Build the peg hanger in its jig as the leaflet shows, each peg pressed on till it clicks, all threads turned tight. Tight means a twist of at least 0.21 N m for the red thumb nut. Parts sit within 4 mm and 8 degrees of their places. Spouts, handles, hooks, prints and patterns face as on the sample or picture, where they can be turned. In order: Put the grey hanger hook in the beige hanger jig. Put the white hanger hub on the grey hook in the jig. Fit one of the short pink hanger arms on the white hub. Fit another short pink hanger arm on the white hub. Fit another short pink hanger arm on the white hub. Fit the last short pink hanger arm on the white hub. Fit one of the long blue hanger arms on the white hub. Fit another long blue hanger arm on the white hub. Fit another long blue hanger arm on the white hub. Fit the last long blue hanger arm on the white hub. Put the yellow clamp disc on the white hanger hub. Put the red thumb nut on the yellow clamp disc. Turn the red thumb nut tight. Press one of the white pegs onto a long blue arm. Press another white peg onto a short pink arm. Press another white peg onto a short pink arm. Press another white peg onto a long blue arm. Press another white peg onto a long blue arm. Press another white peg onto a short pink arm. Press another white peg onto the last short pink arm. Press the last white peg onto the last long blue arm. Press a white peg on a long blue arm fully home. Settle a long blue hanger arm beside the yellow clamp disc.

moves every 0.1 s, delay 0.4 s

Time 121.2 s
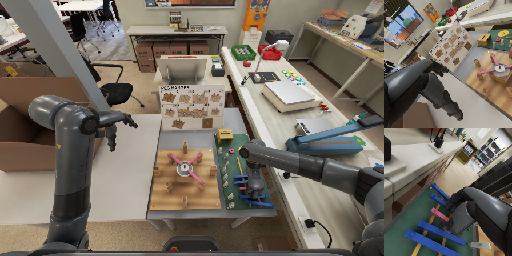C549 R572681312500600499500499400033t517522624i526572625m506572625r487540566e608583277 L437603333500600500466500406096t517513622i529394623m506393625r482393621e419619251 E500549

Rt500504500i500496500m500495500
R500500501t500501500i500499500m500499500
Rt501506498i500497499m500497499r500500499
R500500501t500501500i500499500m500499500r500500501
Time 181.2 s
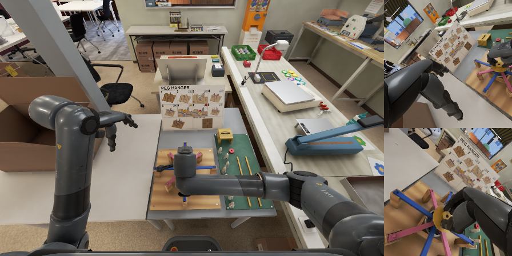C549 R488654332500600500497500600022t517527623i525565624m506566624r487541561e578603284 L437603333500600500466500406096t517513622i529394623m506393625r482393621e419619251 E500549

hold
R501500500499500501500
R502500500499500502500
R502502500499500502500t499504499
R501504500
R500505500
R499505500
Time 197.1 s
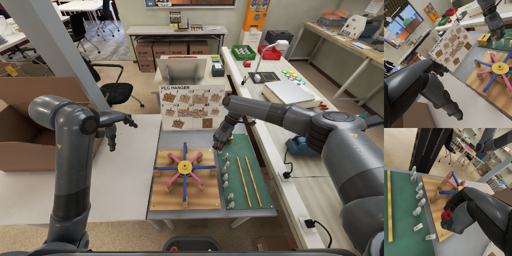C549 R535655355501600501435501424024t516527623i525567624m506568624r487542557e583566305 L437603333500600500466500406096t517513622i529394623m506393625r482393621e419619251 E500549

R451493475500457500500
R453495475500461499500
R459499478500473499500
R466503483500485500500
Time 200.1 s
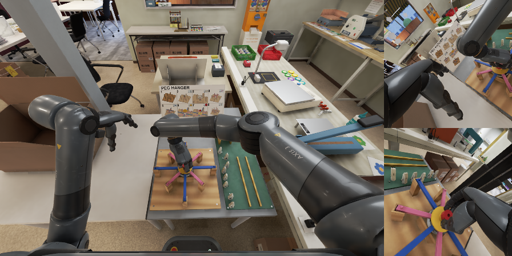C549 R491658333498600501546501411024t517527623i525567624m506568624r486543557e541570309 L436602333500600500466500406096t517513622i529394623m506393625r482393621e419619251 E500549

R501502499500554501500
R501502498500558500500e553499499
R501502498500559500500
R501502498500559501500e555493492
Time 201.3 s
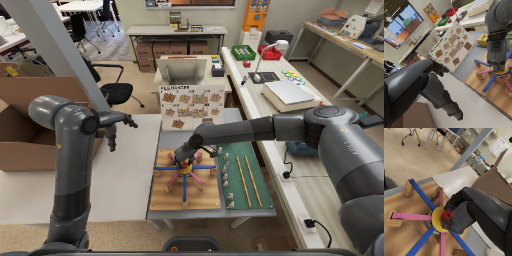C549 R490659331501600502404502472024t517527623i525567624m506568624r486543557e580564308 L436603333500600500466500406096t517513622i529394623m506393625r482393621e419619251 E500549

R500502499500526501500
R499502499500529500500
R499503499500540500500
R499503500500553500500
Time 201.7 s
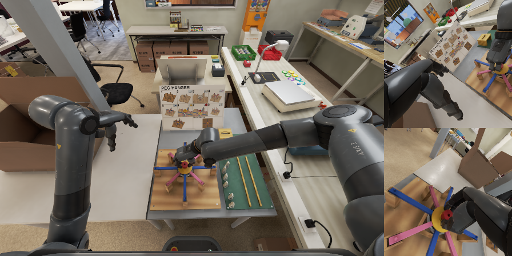C549 R490658331502600501400502505024t517527623i525567624m506568624r486543557e585562306 L437603333500600500466500406096t517513622i529394623m506393625r482393621e419619251 E500549

R499503501500559500500
R499503501501559500500e471550474
R499502501501560500500
R499503502500560499500e451536485
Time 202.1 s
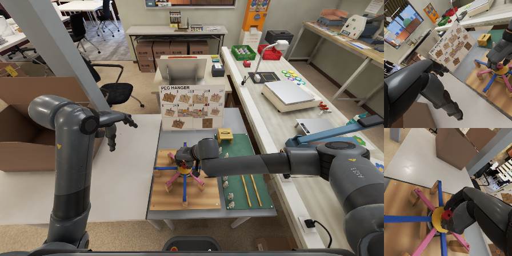C549 R489658331502600500418501557024t516527623i525567624m506568624r486543557e592581294 L437602333500600500466500406096t517513622i529394623m506393625r482393621e419619251 E500549

R500503502500559499500
R500502501500557499500
R500502501500550499500e447515489
R500502500500539499500t502509498i500496499m500496499
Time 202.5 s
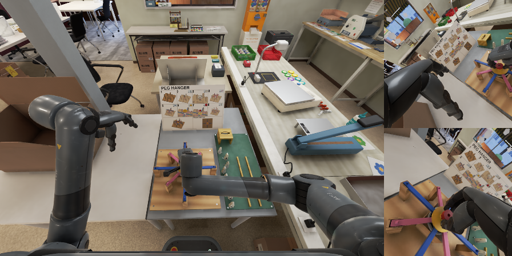C549 R489658332500600499490501600024t516527623i525567624m506568624r486543557e582603282 L437602333500600500466500406096t517513622i529394623m506393625r482393621e419619251 E500549

R501502500500522499500t501502500i500499500m500499500
Rt500499500i500501500m500501500
R501501500500502500500t500499500i500501500m500501500
Rt500498500i500502500m500502500
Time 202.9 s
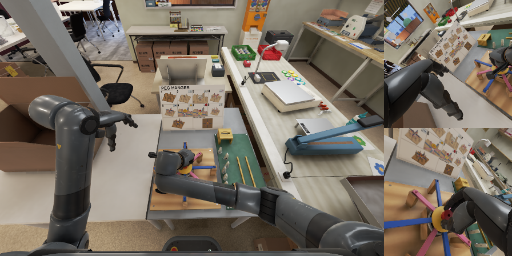C549 R489658332499600498562502578024t516527623i525567624m506568624r486543557e559613277 L437602333500600500466500406096t517513622i529394623m506393625r482393621e419619251 E500549

Rt500498500i500503500m500503500
Rt500496500i500504500m500504500
R500500500m500502500
R500500500500499500500i500502500m500501500r500498504
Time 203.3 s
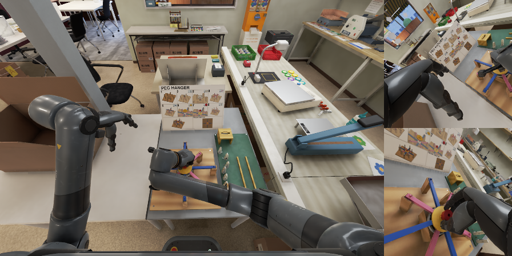C549 R489658332499600498571502570027t516525623i525568625m506569624r486543557e553614276 L437602333500600500466500406096t517513622i529394623m506393625r482393621e419619251 E500549

R500499500503487498500t500498500r500497506
R501497500506472497500i500501500r500498507e531494508
R502498499505458498500m500501500r500499506
R502499499502448499500r500500504e558480513
R501500499500443500500
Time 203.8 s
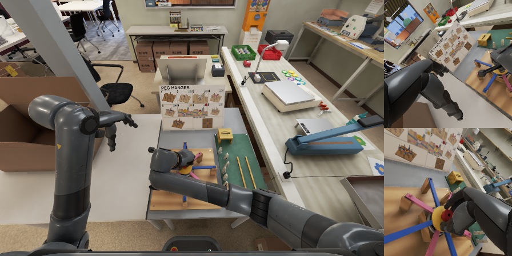C549 R489658332499600498571502570035t516521623i526572625m506573624r486543557e553614276 L437602333500600500466500406096t517513622i529394623m506393625r482393621e419619251 E500549

R501500498499442501500r500500501e557464514
R500500498499442501500r500500501
R500499499500442501500e539452520
R500499499499444501500
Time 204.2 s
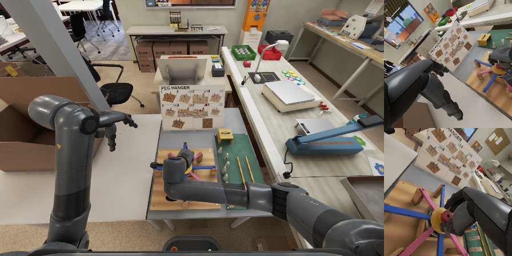C549 R489658332502600505532495595037t516520623i526573625m506573624r487540565e571609280 L437603333500600500466500406096t517513622i529394623m506393625r482393621e419619251 E500549

R501499499499446501500
R501498501499455501500e495437537
R501498502499468501500
R500498501499476501500
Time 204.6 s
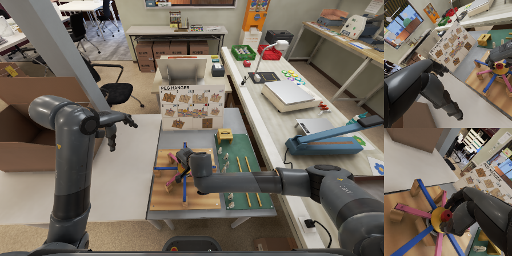C549 R489658331498600505450495586037t516520623i526573625m506574624r487540566e591593287 L436603333500600500466500406096t517513622i529394623m506393625r482393621e419619251 E500549

R499499499499479501500
R499500500499480500500
R499500502500478500500e422430525
R501498506501471500500e416448514
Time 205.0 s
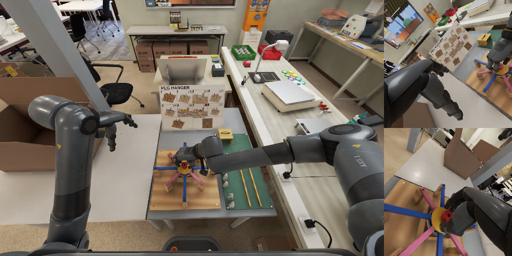C549 R489658331496600502404495527037t516520623i526573625m506574624r487540567e591568301 L437603333500600500466500406096t517513622i529394623m506393625r482393621e419619251 E500549

R502498503500463499500e432478505
R502499499499455499500e457504501
R503501497499448499500e469524501
R503502499499444499500e473535500
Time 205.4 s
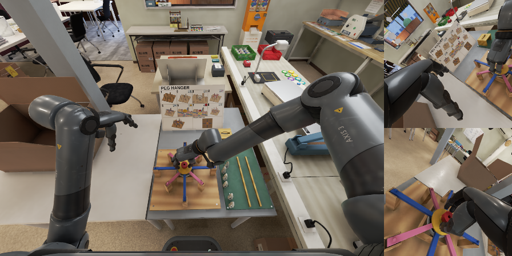C549 R489659330494600500400494496037t516520623i526573625m506574624r487540567e568543312 L436602333500600500466500406096t517513622i529394623m506393625r482393621e419619251 E500549

R501502499499442499500e476545498
R499501499499442499500e477548494
R500501500500442499500e474546490
R500502500500446499500t501504500i500496500m500496500e472539486
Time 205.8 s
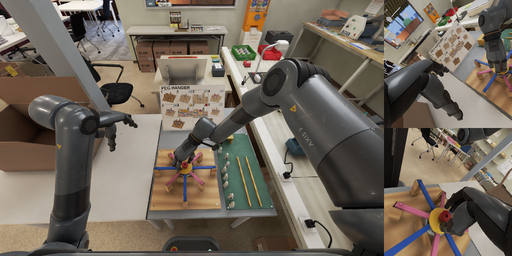C549 R490658331495600498423495437037t516520623i526573625m506574624r487540567e548541314 L437603333500600500466500406096t517513622i529394623m506393625r482393621e419619251 E500549

R500501500499453500500i500495500e474527487
R500501500499466500500t500504500m500495500
R500502499500482500500t500503500i500495500m500495500e491506496
R500501499500500500500t500503500m500496500
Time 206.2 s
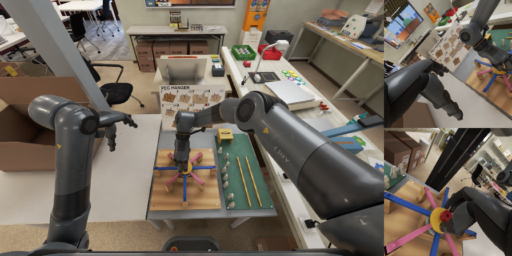C549 R491658331500600495497495400037t516520623i526573625m506574624r487540567e537559311 L437603333500600500466500406096t517513622i529394623m506393625r482393621e419619251 E500549

R500501499500520500500t500503500m500497500
R500501499500536500500m500499500
R501501499500548501500t501507498i500498499m500497498r500500497e539493513
R501501499500555501500t502512497i500495498m500494497
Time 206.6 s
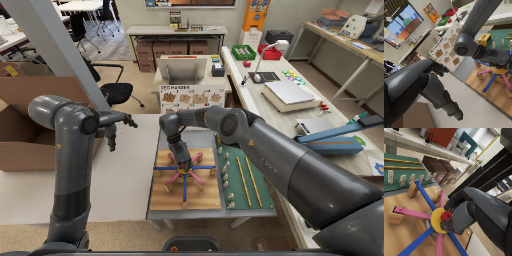C549 R491658332503600496547495412028t517524623i525568625m506569624r487540567e530566307 L437602333500600500466500406096t517513622i529394623m506393625r482393621e419619251 E500549

R500500499500558501500r500500497
R500500498500559501500t502512498i500494499m500493499r500500497
R500499498500559501500r500500497
R499499498500559501500m500493498r500500497
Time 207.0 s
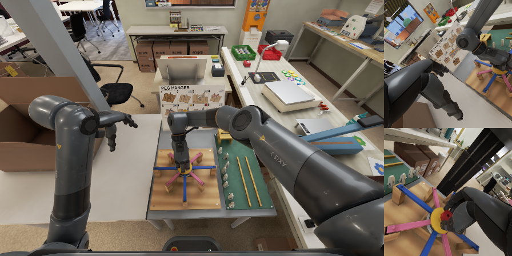C549 R491659331502600495512495401026t516525624i525566625m506568625r487540567e539565310 L437603333500600500466500406096t517513622i529394623m506393625r482393621e419619251 E500549

R499500499500559501500r500500497
R499500499500558501500
R499500499501558501500t501512497r500501497
R498500500501558500500
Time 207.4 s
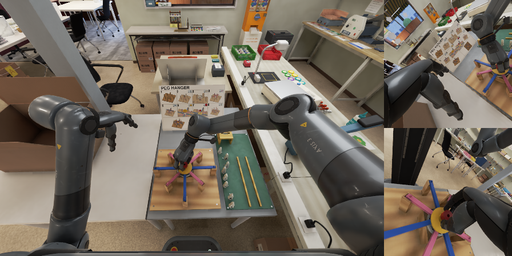C549 R490659331497600497426496432024t517526623i525566624m506567625r487540562e564560312 L436603333500600500466500406096t517513622i529394623m506393625r482393621e419619251 E500549

R498500500501559500500e499494501
R499500500501559500500r500501499
R500501500501558500500e484516504
R500501500501558500500
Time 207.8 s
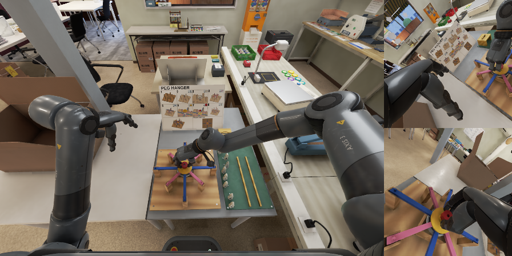C549 R490659331496600499400496501024t517526624i525565624m506567624r487540559e580555309 L436603333500600500466500406096t517513622i529394623m506393625r482393621e419619251 E500549

R500501500501558499500e470531503
R500501500500558498500
R500501501501559498500e463538496
R500501500501555499500
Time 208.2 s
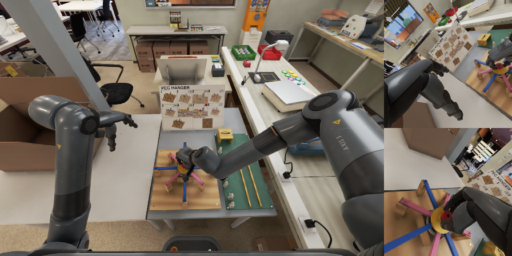C549 R489658331496600504444495583024t516526623i525565624m506567624r487542557e577557310 L437602333500600500466500406096t517513622i529394623m506393625r482393621e419619251 E500549

R500501500501547499500e467526493
R501500499500535499500t501507498i500497499m500496499
R501500500500518499500t500501500i500499500m500499500e485506498
R500499500500506499500t500499500i500501500m500501500
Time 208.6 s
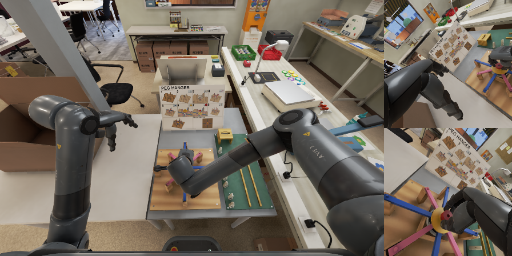C549 R489658332500600504526496596024t516526623i525565624m506567624r487542557e564571310 L437603333500600500466500406096t517513622i529394623m506393625r482393621e419619251 E500549

Rt500499500i500502500m500502500
Rt500499500i500503500m500502500
Rt500498500i500503500m500503500
Rt501495500i501506500m500504500r500499503
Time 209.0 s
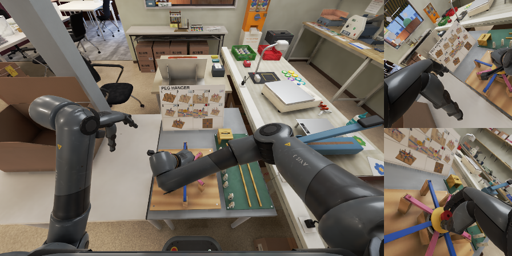C549 R489658332503600504570495572024t516526623i525565624m506567625r487542557e555579307 L437603333500600500466500406096t517513622i529394623m506393625r482393621e419619251 E500549

Rt501496500m500504500r500499505
Rr500498506
R500500500500493500500r500499506
R500500499500478500500r500499505
R501500499500463501500e523477508
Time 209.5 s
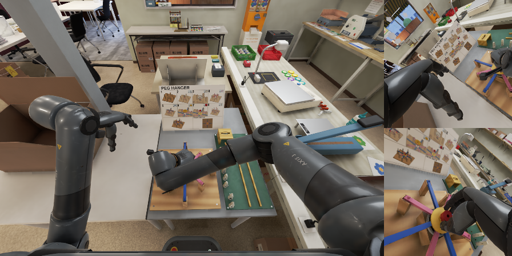C549 R489658332504600504571495570032t516522624i526570625m506571625r487542557e554579307 L437603333500600500466500406096t517513622i529394623m506393625r482393621e419619251 E500549

R501500499500451501500r500500502
R501500499499445500500e532463507
R501500499499443500500
R500499499500442501500e533466499
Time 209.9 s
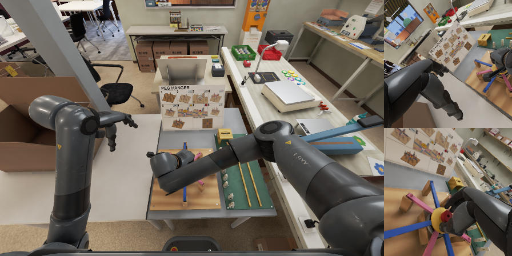C549 R489658332503600504565495576037t517520624i526573624m506573625r487540564e556577308 L437603333500600500466500406096t517513622i529394623m506393625r482393621e419619251 E500549

R500499499500441501500
R501499499499441501500e525476495
R502500499499441501500
R502500500499442500500
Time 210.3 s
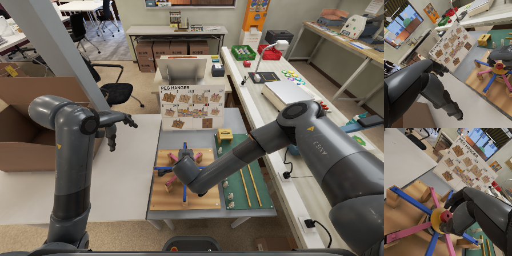C549 R489658332500600505488495599038t517519624i526573624m506574625r487540567e569562311 L436603333500600500466500406096t517513622i529394623m506393625r482393621e419619251 E500549

R503500501499442500500
R502500501499442500500
R501500501499442501500
R500500502499442501500
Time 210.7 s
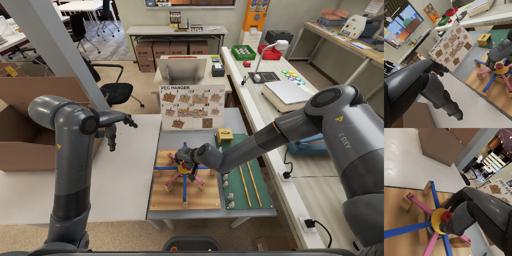C549 R489658331496600503416495555038t517519624i526573624m506574625r487540567e579553309 L436602333500600500466500406096t517513622i529394623m506393625r482393621e419619251 E500549

R500499502500442500500
R499499502500442500500
R499499502499442500500
R499499502499442499500
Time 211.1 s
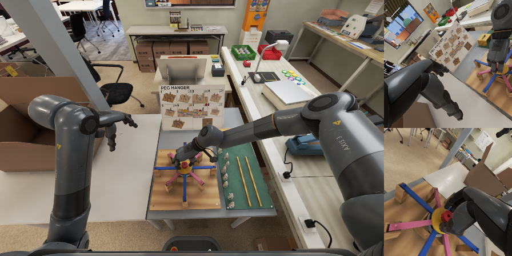C549 R490659330496600499401496483038t517519624i526573624m506574625r487540567e576558310 L436602333500600500466500406096t517513622i529394623m506393625r482393621e419619251 E500549

R498499501500442499500
R497499501500446500500t500505500i500496500m500495500
R497499501500453500500
R498499500500467499500t500505500i500496500m500495500
